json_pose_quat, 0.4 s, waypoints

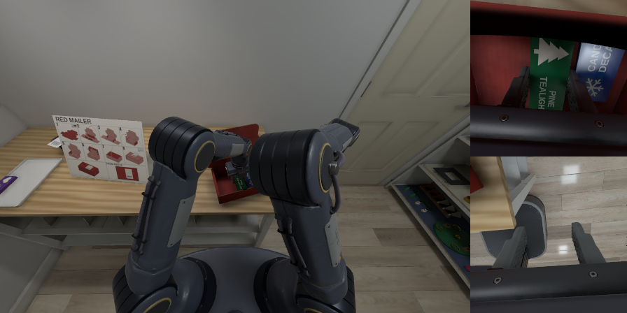R 382 -291 161, -1 0 -100, 0 -100 0, 55. L 461 -19 38, 0 0 -100, 29 -96 0, 42. Base. Head 0 49. Camera 51 -1 668, 66 0 -75, 0 -100 0
{"right": {"position": [0.382, -0.291, 0.161], "rotation": [0.001, 1.000, 0.000, -0.003], "gripper": 0.055}, "left": {"position": [0.461, -0.019, 0.038], "rotation": [0.001, -0.989, -0.146, 0.000], "gripper": 0.042}, "base": [0.000, 0.000, 0.000], "head": [-0.002, 0.849]}

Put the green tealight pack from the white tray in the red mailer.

{"left": {"position": [0.461, -0.018, 0.018], "gripper": 0.052}}
